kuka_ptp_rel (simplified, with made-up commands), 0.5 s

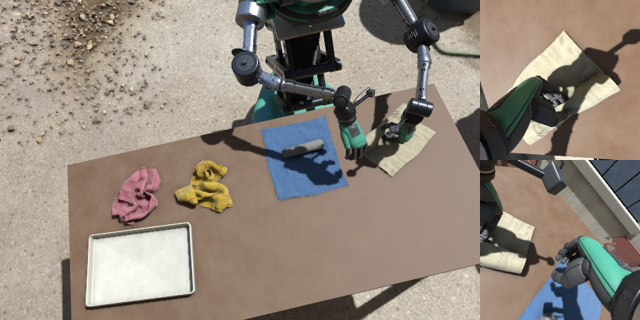R joints 85 25 -79 85 51 -68 48, 616 -16 905, 0 0 -100, 97 25 -1, 24, tips 15 27 124, 21 66 125, 4 66 125, -13 67 122, -27 69 109. L joints 67 26 -52 68 59 -101 56, 550 151 834, -60 -29 -74, -67 -32 67, 13, tips 15 -30 125, 21 -58 125, 4 -59 126, -13 -55 122, -28 -57 110. Torso joints 226. Base. Camera 1146 -445 2154, -42 3 -91, 21 97 -7

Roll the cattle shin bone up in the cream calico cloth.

R: PTP_REL {A1 0.02, A2 -0.05, A3 0.01, A4 -0.08, A5 0.03, A6 0.00, A7 -0.04}
R: GRIP(24.2)
L: PTP_REL {A1 -0.50, A2 0.14, A3 -0.04, A4 0.43, A5 -0.10, A6 0.27, A7 0.22}
L: GRIP(0.0)
L: SET_thumb({thumb_x -1.3, thumb_y 11.9, thumb_z 4.1})
L: SET_index({index_x 0.8, index_y -5.5, index_z 2.0})
L: SET_middle({middle_x -0.1, middle_y -2.6, middle_z 1.7})
L: SET_little({little_x -0.2, little_y 1.1, little_z 0.0})
